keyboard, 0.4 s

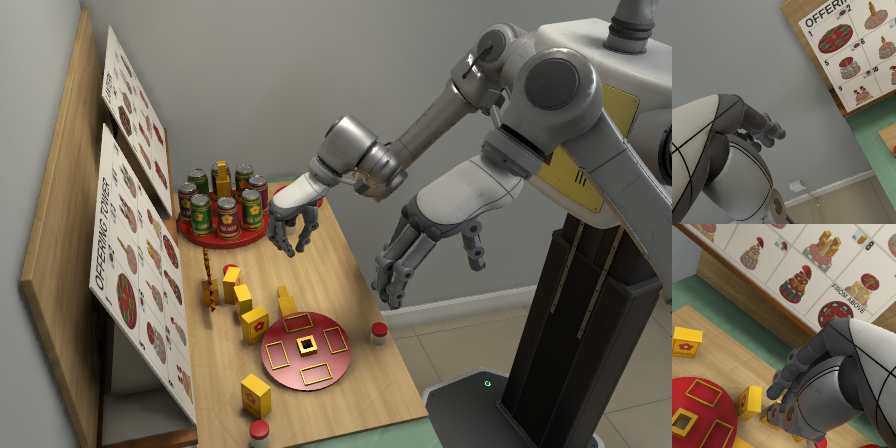R -54 698 888, 0 100 -1, -95 0 -32, 3, tips 17 40 134, 26 59 135, 7 60 135, -11 43 71. L 124 433 514, 0 100 0, 90 0 43, 104, tips 9 10 133, 25 -112 135, 7 -113 135, -11 -113 131. Base. Camera 948, 2 59 81, 100 -4 0

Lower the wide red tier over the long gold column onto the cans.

R> d11 f50 s25 i4 q1 j1 z33 thumb -2 -13 0 index 0 14 0 middle 0 15 0
